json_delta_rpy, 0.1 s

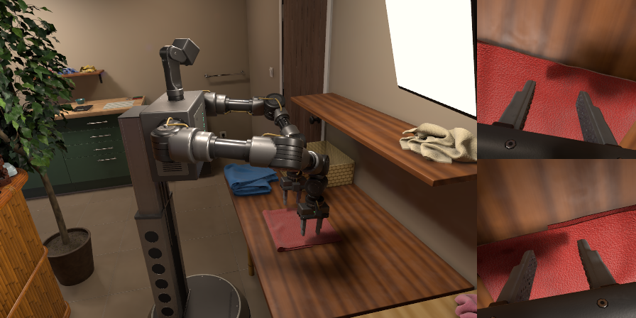R 552 -185 61, -8 -2 -100, -98 -20 8, 50. L 506 41 61, -9 -2 -100, 98 20 -9, 50. Base. Camera 354 -1197 822, -6 92 -40, 100 4 -6

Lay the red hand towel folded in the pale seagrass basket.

{"right": {"position": {"x": -0.6, "y": 0.1, "z": -7.8}, "rotation": {"roll": 0.1, "pitch": 0.2, "yaw": -0.3}}, "left": {"position": {"x": -0.2, "y": -0.1, "z": -7.8}, "rotation": {"roll": 0.0, "pitch": 0.0, "yaw": -0.2}}}
